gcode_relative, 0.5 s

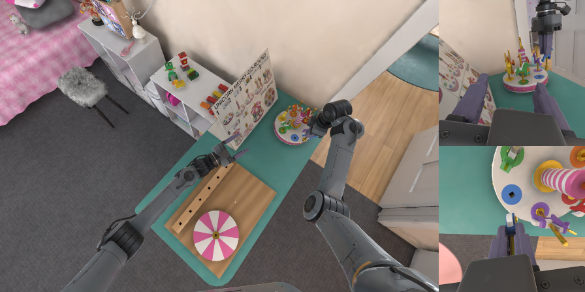R 526 -453 137, 5 -2 -100, 87 -49 5, 12. L 500 -130 164, 45 -89 6, -83 -44 -34, 66. Base. Head -6 69. Camera 216 -6 886, 36 -4 -93, -10 -100 0

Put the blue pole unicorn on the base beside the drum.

T1 G91 G1 X24.5 Y24.7 Z-11.4 A1.0 B2.8 C15.9 S0.2
